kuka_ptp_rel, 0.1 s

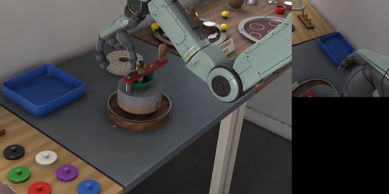R joints 74 31 92 9 -98 -17, 293 -584 161, -10 14 -99, 58 -80 -17, 76, tips 21 9 149, 31 104 150, 8 104 150, -13 48 80. Torso joints 716. Base. Camera 871 519 854, -44 -71 -55, -86 50 4

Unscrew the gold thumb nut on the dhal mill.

PTP_REL {A1 -0.44, A2 -1.39, A3 2.41, A4 -2.08, A5 0.18, A6 3.48}
GRIP(57.0)
SET_thumb({thumb_x -0.1, thumb_y 2.2, thumb_z 0.0})
SET_index({index_x 0.0, index_y -3.7, index_z 0.0})
SET_middle({middle_x 0.0, middle_y -3.8, middle_z 0.0})
